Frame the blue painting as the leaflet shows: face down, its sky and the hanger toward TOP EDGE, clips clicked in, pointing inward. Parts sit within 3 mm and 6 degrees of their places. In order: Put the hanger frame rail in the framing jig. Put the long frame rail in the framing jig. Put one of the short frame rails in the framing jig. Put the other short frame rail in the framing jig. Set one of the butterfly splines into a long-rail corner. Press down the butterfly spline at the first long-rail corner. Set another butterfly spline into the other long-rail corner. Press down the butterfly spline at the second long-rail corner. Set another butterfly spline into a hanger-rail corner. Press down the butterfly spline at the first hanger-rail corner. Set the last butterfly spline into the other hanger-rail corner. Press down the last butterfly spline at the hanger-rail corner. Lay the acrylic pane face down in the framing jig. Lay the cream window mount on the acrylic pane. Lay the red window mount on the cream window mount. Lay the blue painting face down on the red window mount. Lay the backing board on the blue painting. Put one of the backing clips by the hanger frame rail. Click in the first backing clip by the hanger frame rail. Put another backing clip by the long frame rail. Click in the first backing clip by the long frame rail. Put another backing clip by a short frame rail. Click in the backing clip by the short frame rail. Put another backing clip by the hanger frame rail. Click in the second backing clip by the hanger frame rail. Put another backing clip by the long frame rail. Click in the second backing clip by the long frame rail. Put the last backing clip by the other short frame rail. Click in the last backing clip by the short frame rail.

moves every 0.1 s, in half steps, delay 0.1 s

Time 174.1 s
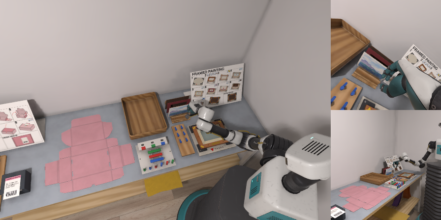C555 R560787441495599515471484594015t515532624i523561626m506562625r490540566l478539560e634776386

R443490611
R461496612500500500500
R477510582
R491524541
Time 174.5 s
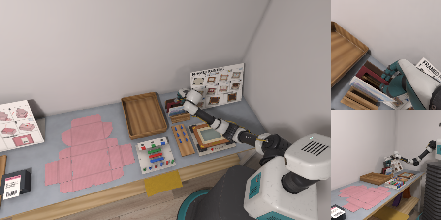C555 R544785466498600509470491595015t515532624i523561626m506562625r490540566l478539560e614766395

R498520511
R502506501
hold
hold
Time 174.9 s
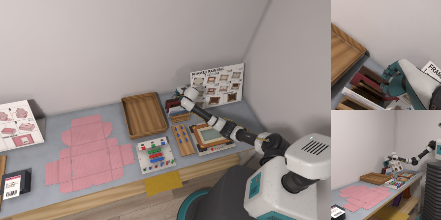C555 R542789472497600509470491595015t515532624i523561626m506562625r490540566l478539560e611765395

hold
hold
R503496495
R506494494
hold
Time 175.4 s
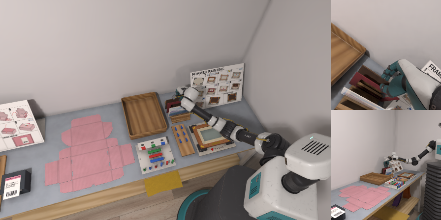C555 R542789472497600510470490595015t515532624i523561626m506562625r490540566l478539560e612765395

hold
hold
R500502493502502501500
R502508489
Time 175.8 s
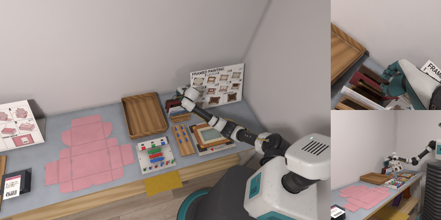C555 R543789472497600510470490595015t515532624i523561626m506562625r490540566l478539560e612765395

R502510489
R500508496
R500506500
R500500504
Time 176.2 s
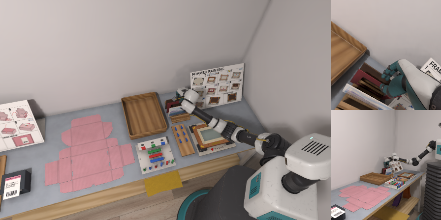C555 R543791471497599510471489595015t515532624i523561626m506562625r490540566l478539560e613766394

R497498517
R494496525
R496490518
R499484502
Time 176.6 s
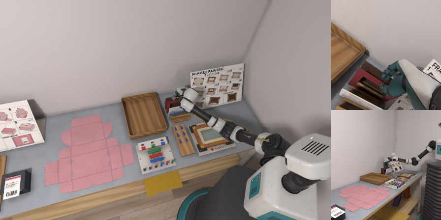C555 R542792475497599510471490595015t515532624i523561626m506562625r490540566l478539560e611765395

R509480470
R517480447
R514486459
R506492483
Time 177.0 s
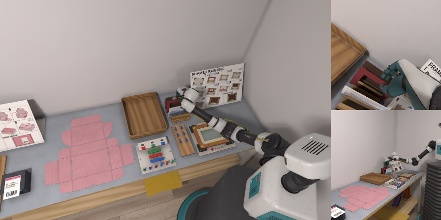C555 R543790472497599510471489595015t515531624i523561626m506562625r490540566l478539560e614766394

hold
hold
hold
hold
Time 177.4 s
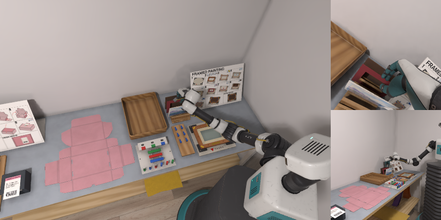C555 R544789468497599510471489595015t515531624i523561626m506562625r490540566l478539560e615767394

hold
hold
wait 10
R493498512
R488500523
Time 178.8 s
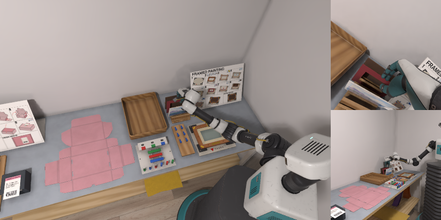C555 R544789468497599510471489595015t515531624i523561626m506562625r490540566l478539560e615767394

R489508517
R497516505
R500520500
R503518499
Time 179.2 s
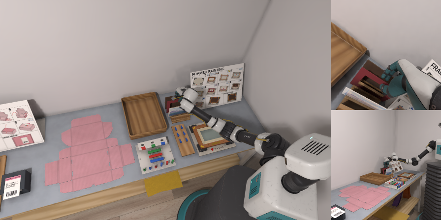C555 R541791472497599510471490595015t515531624i523561626m506562625r490540566l478539560e611766394

R503512499
hold
hold
hold
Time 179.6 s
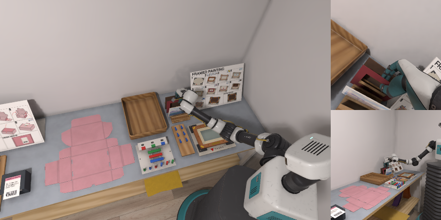C555 R542795472497599510471489595015t515531624i523561626m506562625r490540566l478539560e611766394

hold
R501496498500498500500t500505500i500494500m500495500
hold
R501496498t500505500i500493500m500494500
Rt500505500i500493500m500494500
Rt500505500m500494500
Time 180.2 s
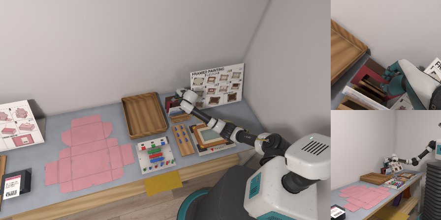C555 R542795473497599510470489595006t515536624i524556626m506557626r490540566l478539560e612766394

R501494498t499505500i500496499m500495500
R501486498t500501499i500496498m500499499
R500472500t500506497i499495498m500498498r500500499l501500499
R499432502t501512495i499495498m500496497r500500497l501500497
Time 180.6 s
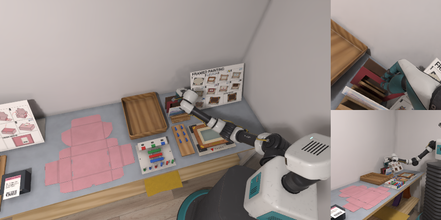C555 R542794473497599510471490595000t515538625i524551626m506552626r490540566l478539560e611766394

R499394502t502516495
R500376500t502515495i499498499r500500497
R503382488t502513496m499496498r500500497l501500497
R513402456503500502500r500500497
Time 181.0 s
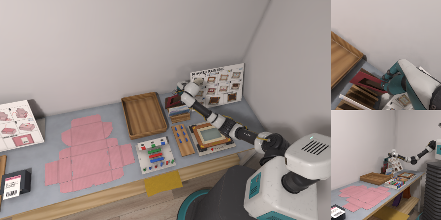C555 R541778473497599510471489595000t514537624i523548625m507551625r490540564l479539557e609760398

R522432424506500501500
R530462399509500501500t503513496i500499500r500500497l500500498
R535486387509500501500
R544504388511500502500
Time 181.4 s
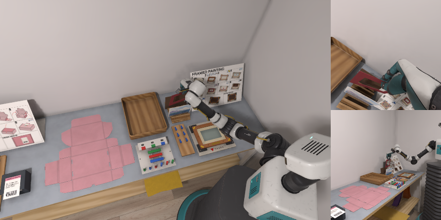C555 R545759459495599515471484594000t514538624i523548625m506551625r490540560l479539555e612763397

R555516397515500502500i499496499r500501498l500501498
R573534413521500504500
R586550431527502505500
R591556441529502506500r499501499l500501499
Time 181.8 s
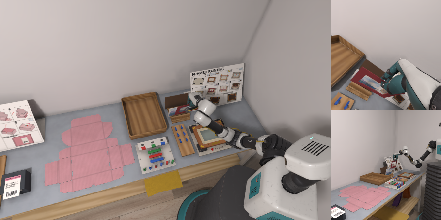C555 R557763439493596527471472592000t515539624i524550626m506552625r491541558l479540552e626776386

R590556446527500505500
R589556447529500506500
R589560445529500506500m500495497r500501499l500501499
R590560443529500506500
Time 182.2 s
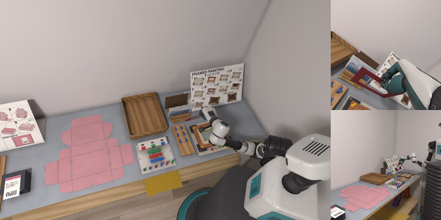C555 R577775428489587548474451583000t515539624i524550626m506552625r490541557l478541551e660780369

R589560445529500506500
R570548456523500505500
R549534471517500503500
R527522484511500502500
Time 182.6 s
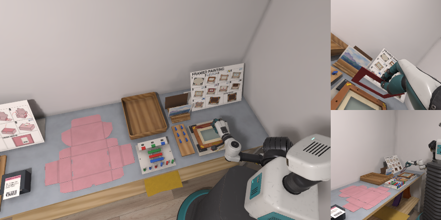C555 R596786417485575565477433571000t515539624i524550626m507551624r490542556l478542551e687770352

R512512491504500500500
R503504495
R500500496
hold
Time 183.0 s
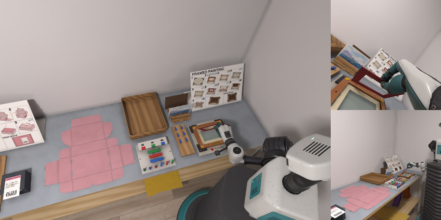C555 R600790415484571569478430568000t515539624i524550626m507551624r490542556l478542551e691766350

R498498499
hold
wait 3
R496498500
R494498499
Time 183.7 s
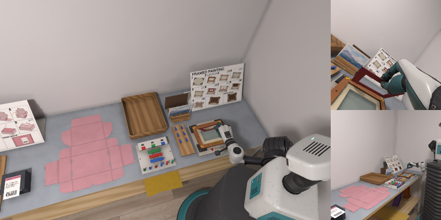C555 R600790415484571568478430568000t515539624i524550626m507551624r490542556l478542551e692766350

hold
hold
hold
R494512499503506499500
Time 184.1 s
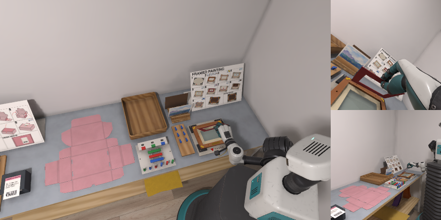C555 R600790415484571568478430568000t515539624i524550626m507551624r490542556l478542551e691767349

R489526495504512498500
R490526494
R495518497
R494510499500500500500t503513495r500501500
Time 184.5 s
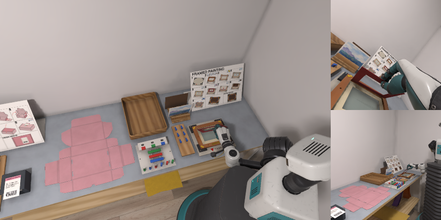C555 R599795414489570571481429568000t515539624i524550626m507551624r490542556l478542551e686771344

R491502499499500502500
R500502504497494508500
R511506509495490511500
R512510503494494506500
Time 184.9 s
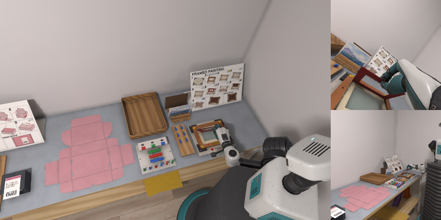C555 R599796415484570569482429568000t516539624i524551626m507551624r490543556l478542551e687771345

R508512491493498500500
R503518483489500498500
R503526480488500497500
R503530483488500497500
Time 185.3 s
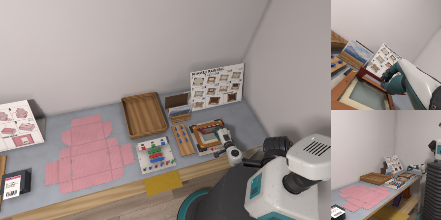C555 R601800413482575564482434572000t516539624i524551626m507551624r490543556l478542551e690768346

R503530488485500498500
R501530491485498498500
R500528493487498499500
R499530494488500497500t502515495i499497499m499496499
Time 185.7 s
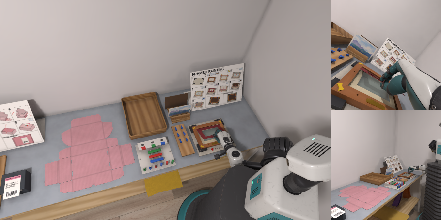C555 R602807410483581556480441578000t516536625i524550626m507551623r490543556l478542551e690768342

R497530493489500498500
R498518496
R497506501497500498500
R497502501
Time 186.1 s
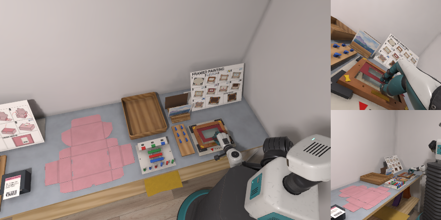C555 R602812409483584552480445581003t515532626i524549625m506551623r490543556l478542551e690768341

hold
R497500501497500501500t502515496i500499500m500498500
R496500502494500499500t501505499m500499500
R497502505489500495500t500499500i500501500m500501500
R496500507483500494500t500497499i500504500m500504500
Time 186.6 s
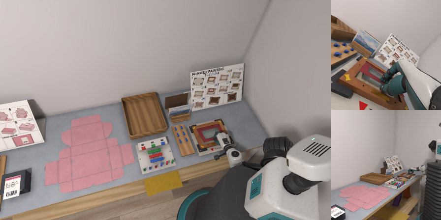C555 R603812409484585551479447582004t515531626i524549625m506551623r490543556l478542551e690768341

R495496508476500492500t500497499i500507501m500506500
R496496507472502492500t501494498i501522500m500512501r500499502l500498504
R496498502472502492500t501496498i502525499m500511502r500498506l500499503
R497500498475500491500t500498498i501523498m500509502r500499504l501498506
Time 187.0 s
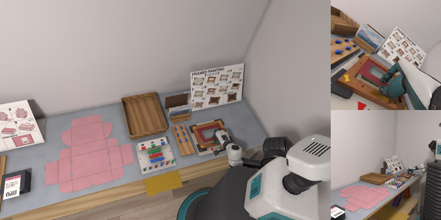C555 R602813410489593536477462590016t515524625i523553626m506557623r490543556l478541551e689768346

R499500494478500491500t500501499i500507499r500499503l501499503
R501496491487500494500t500503500i500497501r500498504l500500502
R502488489t500504501l500500502
R504476493
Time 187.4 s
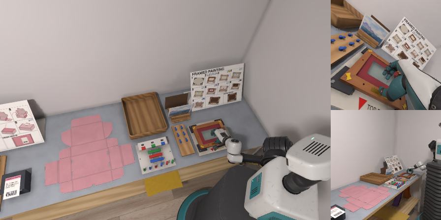C555 R603813409494597521475478594031t515523624i524572625m506566625r490541561l479539556e689768352

R507466504i500498500r500500502
R509468524l500500502
R507476538r500501501
R503486525
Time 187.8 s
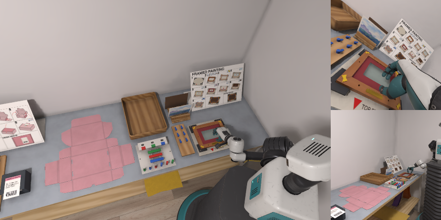C555 R605808410494598521475478594025t515527625i524567625m506566625r490539565l478540558e693762362

R499494506
hold
R496496495500500500500
hold
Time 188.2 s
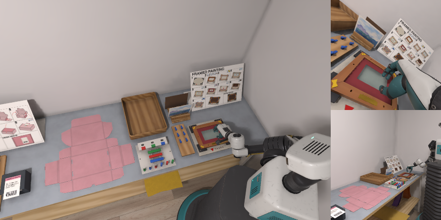C555 R605806414494598521475478594025t515527625i524566625m506566625r490540566l478540559e694756371

hold
hold
hold
R470460507503500499500t500503499
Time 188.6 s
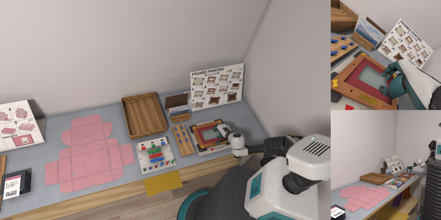C555 R605806414494598521475478594025t515527625i524566625m506566625r490540566l478540559e694756372

R441426515504498500500t500507498i499498499m500498499r500500499l501500499
R420432523506498501500t500502500i499500500m500499500r500500501l501499500
R412458528507498500500t500504500i500498500m500498500r500500499
R402468536501498498500t500506498i500497499m500497499r500500497l500500498
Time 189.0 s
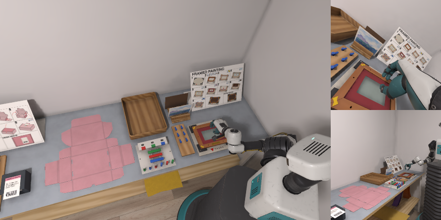C555 R595796417493597523474476594019t515531623i523565625m506565625r490540565l479539559e685763376

R396470550492498497500t501510497i500495499m500495498l501500497
R393472565484498495500t500499500i500501500m500501500r500500501l500500501
R395474574480498495500t500499501i500501501m500500501r500500502l500500501
R396474576478498493500t500502500i500499500m500499500r500501499l500501499
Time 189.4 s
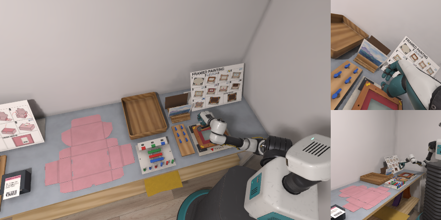C555 R574790428495598518473481594009t516538622i523562624m506561624r490540563l479539557e656777379

R397474577478498493500t500496501i500501500m500501500r500500501l500500501
R409476585482498496500t500501500i500499500m500499500r499500500l500500501
R432482597491500499500t499497501i500502501m500501501r500500502
R459496588497500501500t500503500i500498500m500498500r500501500
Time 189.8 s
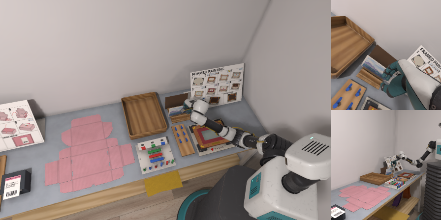C555 R552785445500600501470499595014t516534623i523564625m506562624r490540565l479539559e625773390

R481516557t500507498i500496499m500497499r500500497l501500497
R495522523t500497501i500498500m500500501r500500501l500500501
R500512504m500501501l500500501
Rr500500502
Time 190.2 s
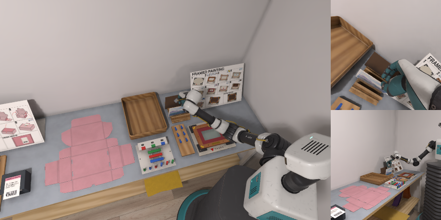C555 R546788459500600499470501595007t516538623i523561624m506560624r490540564l479539558e616768394

Rr500500501
R502496497
hold
hold
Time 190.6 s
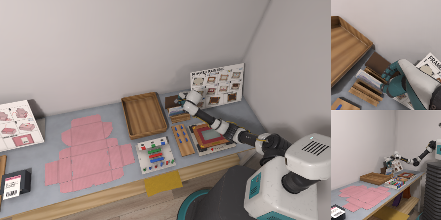C555 R546788459500600500470500595015t515532624i523562625m506562625r490540566l479539560e617768393

hold
hold
R504496498
R505494496
hold
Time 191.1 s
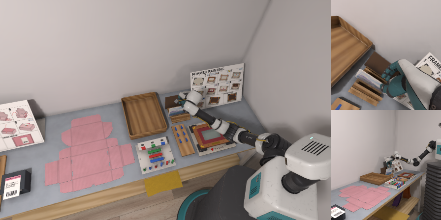C555 R546788459500600500470500595015t515532624i523562625m506562625r490540566l479539560e617768393

hold
R501498498
hold
R501508498
R502518497501502498500
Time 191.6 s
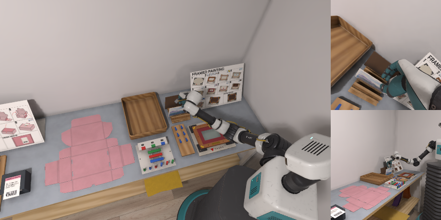C555 R546788459500600500470500595015t515532624i523562625m506562625r490540566l479539560e617768394

R502524497
R500524496502500501500
R502514497
hold
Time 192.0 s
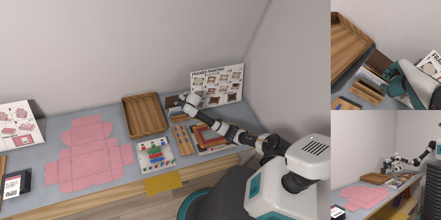C555 R546794458500600500471500596015t515532624i523562625m506562625r490540566l479539560e618770392

hold
hold
R499496502t500505500i500496500m500495500
R497494505
R498494503t500505500i500495500m500495500
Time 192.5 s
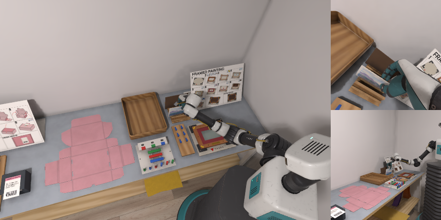C555 R547794459500600500471500596015t515532624i523562625m506562625r490540566l479539560e618770392

Rt500505500i500495500m500495500
Rt500504500i500495500m500495500
R502494497t500505500i500495500m500495500
R502486497t500502500i500498500m500499500
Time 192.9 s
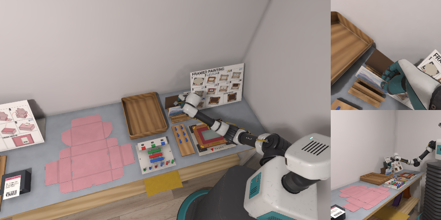C555 R546794460500600500471500596001t515539625i524555626m506554626r490540566l479539560e617769392

R503472495t500505498i500498499m500498498r500500499l500500499
R504436490503500502500t501509496i499497498m500496497r500500497l500500497
R507408478511500502500t501511496i499496498m499494497l501500497
R523432448527500505500m499495498r500500497
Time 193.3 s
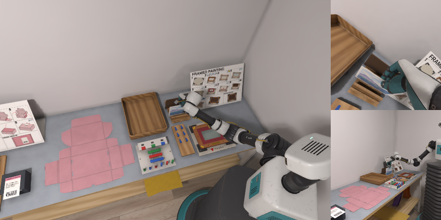C555 R546788459500600501471499596000t515540624i524553625m506553625r490540565l478539559e618768393

R544476419543500510500i499495498r500500497l501501498
R569504411542500512500l501501498
R589514419537500509500r500500497l500500498
R598522427531500507500r500500497l500500498
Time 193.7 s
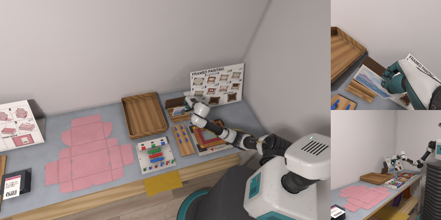C555 R555780446493596527472472592000t515541624i524553625m506553625r490540561l479540555e633777384

R598526429529500506500
R598524427530500505500r500501497l500501498
R595524427530500505500
R595524427529500506500
